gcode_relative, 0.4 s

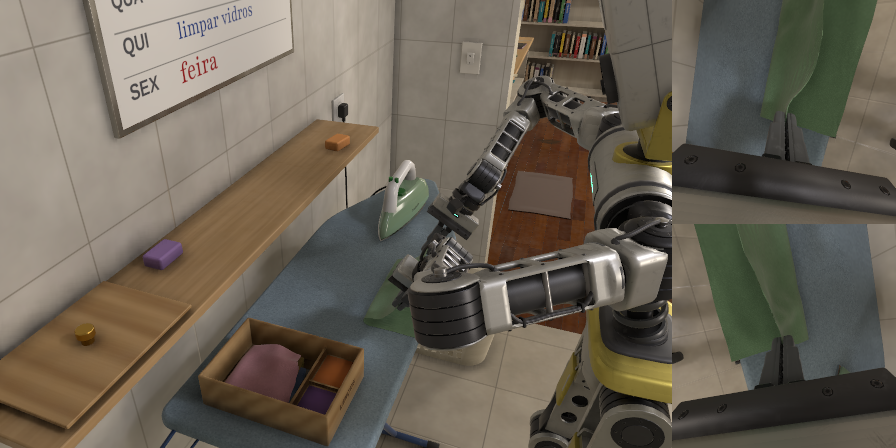R 407 -163 951, 49 29 -82, 86 -6 50, 2. L 421 58 951, 47 -34 -81, -85 5 -52, 2. Base. Camera 236 941 1653, 30 -81 -50, -94 -33 -2

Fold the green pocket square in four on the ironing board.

T1 G91 G1 X-30.3 Y1.9 Z-22.2 A0.0 B0.0 C0.0 S2.9
T2 G91 G1 X-29.9 Y1.9 Z-23.6 A0.0 B0.0 C0.0 S2.9
